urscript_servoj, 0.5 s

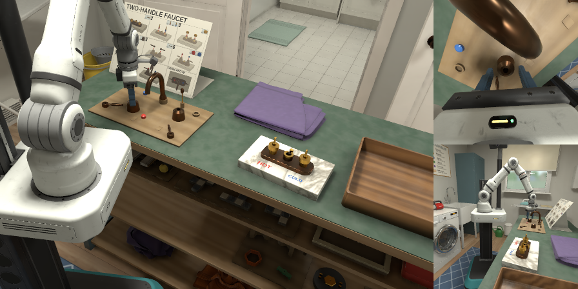R joints -88 36 113 0 31 70, 78 489 58, 0 1 -100, 32 -95 -1, 56. Torso joints 579. Base. Camera 461 -622 753, -5 79 -61, 99 10 6
servoj([-1.5370, 0.6221, 1.9758, -0.0086, 0.5361, 1.2190])
rq_move(125)
set_torso([0.579])
set_base([0.000, 0.000, 0.0000])

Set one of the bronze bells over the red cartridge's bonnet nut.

servoj([-1.5367, 0.6549, 1.9780, -0.0109, 0.5004, 1.2213])
set_base([0.000, 0.000, 0.0003])
